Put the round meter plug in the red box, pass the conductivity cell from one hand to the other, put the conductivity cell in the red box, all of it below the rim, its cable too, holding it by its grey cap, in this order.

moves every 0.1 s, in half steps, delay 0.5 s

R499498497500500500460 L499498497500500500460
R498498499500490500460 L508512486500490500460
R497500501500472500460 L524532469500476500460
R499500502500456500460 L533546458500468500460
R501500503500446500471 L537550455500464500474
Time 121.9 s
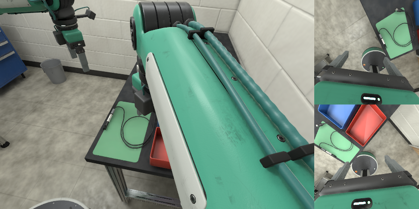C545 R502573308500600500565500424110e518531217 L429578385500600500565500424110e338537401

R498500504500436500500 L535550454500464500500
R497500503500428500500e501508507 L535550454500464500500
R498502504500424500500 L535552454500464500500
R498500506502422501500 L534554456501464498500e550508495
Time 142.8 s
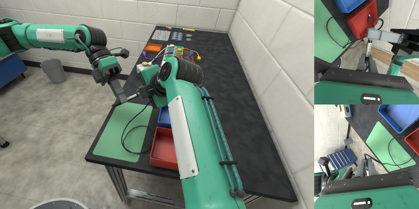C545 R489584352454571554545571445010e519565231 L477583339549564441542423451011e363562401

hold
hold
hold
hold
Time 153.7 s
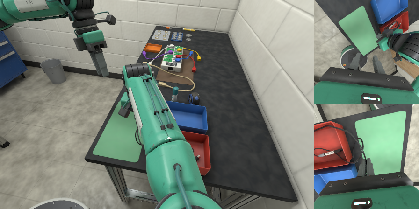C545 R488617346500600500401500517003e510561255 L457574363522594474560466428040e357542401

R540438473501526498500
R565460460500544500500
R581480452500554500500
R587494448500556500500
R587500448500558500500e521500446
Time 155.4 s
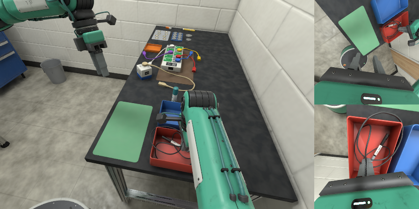C545 R529626322500600500500500600003e520564230 L457574363522594474560466428040e357542401

R499498497500586500500
R499498497500596500500e498504504
R499498497500596500500
R499498497500596500500
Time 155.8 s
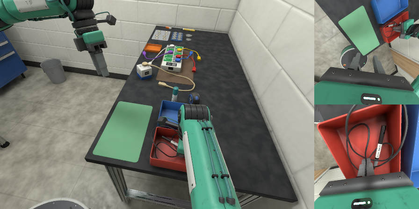C545 R529633323500600500533500594003e520567230 L457574363522594474560466428040e357542401

R499500497500596500500e500500506
R498500499500596500500
R498498499500598500500
R499498497498598499500
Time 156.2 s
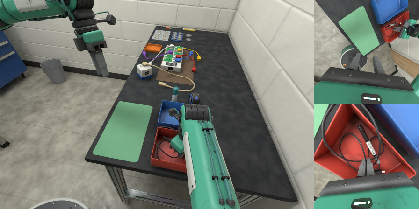C545 R529633322500600500585500552003e519568230 L457574363522594474560466428040e357542401

R501498498498596499500e497506507
R498498499500596500500
R498498499501598498500e498502504
R499500497501598498500
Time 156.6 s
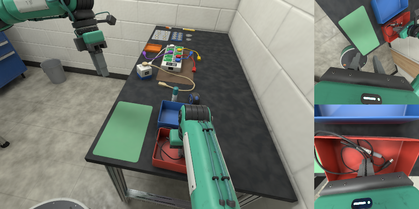C545 R529633323500600500598500482003e520569230 L457574363522594474560466428040e357542401

R501498498500596500500
R499498497500596500500e498504504
R498496499500596500500
R498498499501598498500
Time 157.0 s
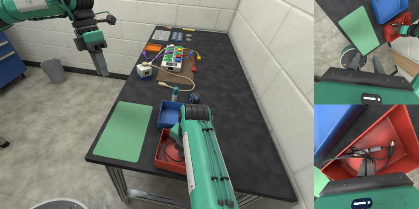C545 R529633322500600500561500421003e519569230 L457574363522594474560466428040e357542401

R499498497501594498500e498506504
R499500497500576500500
R499498497500554500500
R499500497500530500500
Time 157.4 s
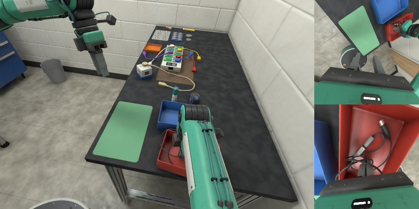C545 R529633322500600500493500400003e519570230 L457574363522594474560466428040e357542401

hold
hold
hold
hold
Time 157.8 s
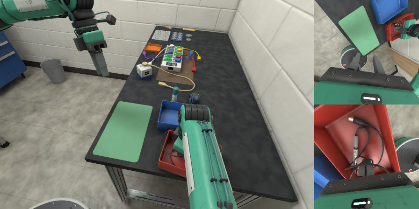C545 R529633322500600500443500418003e519571230 L457574363522594474560466428040e357542401

R498496499
hold
hold
R498498499
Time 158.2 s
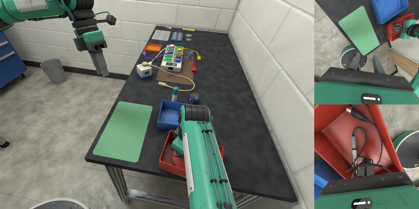C545 R529633322500600500436500423003e519571229 L457574363522594474560466428040e357542401

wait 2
R500484500500482500500
R502470501500462500500
R501458503500450500500e501474507
R503450503500440500500
R505440504500430500500
